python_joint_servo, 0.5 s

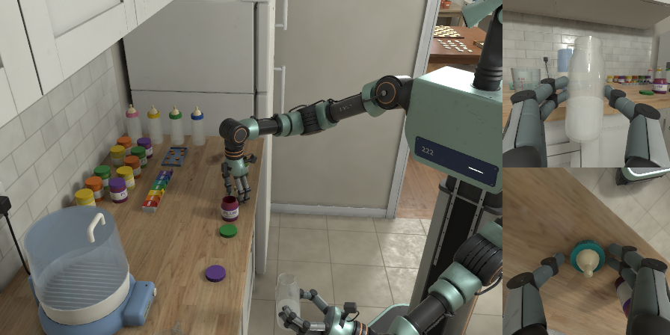R joints 12 57 88 57 -101 -86, 451 -539 926, 1 1 -100, 10 99 1, 65, tips 0 -42 145, 12 40 146, -12 40 146. L joints 33 -10 37 116 -61 -39, 672 -51 976, 51 -80 32, -83 -55 -5, 48, tips 0 32 145, 12 -33 146, -12 -32 146. Torso joints 735. Camera 1188 428 1753, -55 -66 -51, -77 64 0
right.servo_j([0.211, 0.990, 1.533, 0.991, -1.754, -1.497])
right.gripper.move(0.065)
right.move_thumb(0.000, -0.042, 0.145)
right.move_index(0.012, 0.040, 0.146)
right.move_middle(-0.012, 0.040, 0.146)
left.servo_j([0.575, -0.171, 0.647, 2.032, -1.073, -0.676])
left.gripper.move(0.048)
left.move_thumb(0.000, 0.032, 0.145)
left.move_index(0.012, -0.033, 0.146)
left.move_middle(-0.012, -0.032, 0.146)
torso.move(0.735)

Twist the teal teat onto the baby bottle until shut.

right.servo_j([0.210, 0.989, 1.531, 0.987, -1.755, -1.498])
right.gripper.move(0.048)
right.move_thumb(0.000, -0.034, 0.145)
right.move_index(0.012, 0.031, 0.146)
right.move_middle(-0.012, 0.031, 0.146)
left.servo_j([0.575, -0.172, 0.650, 2.030, -1.072, -0.674])
left.gripper.move(0.033)
left.move_thumb(0.000, 0.010, 0.138)
left.move_index(0.012, -0.013, 0.141)
left.move_middle(-0.012, -0.012, 0.141)
